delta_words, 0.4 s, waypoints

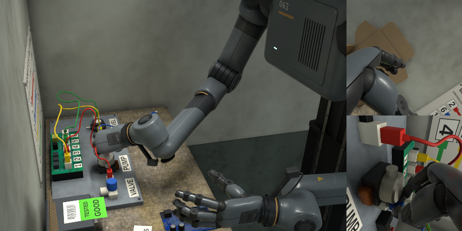R -193 719 1090, -26 56 78, -94 3 -34, 0, tips 22 35 124, 25 59 125, 6 44 67, -13 40 59. L 63 570 718, -78 -8 62, 62 4 78, 96, tips 17 13 122, 29 -106 123, 6 -107 125, -18 -107 121. Base. Camera 788, 1 49 87, 100 -2 0

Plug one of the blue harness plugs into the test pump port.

R right 1 down 17 away 7 tipright 1 open 1t506529487i498472486m500500500r500500500 L left 2 away 1 tipaway 0
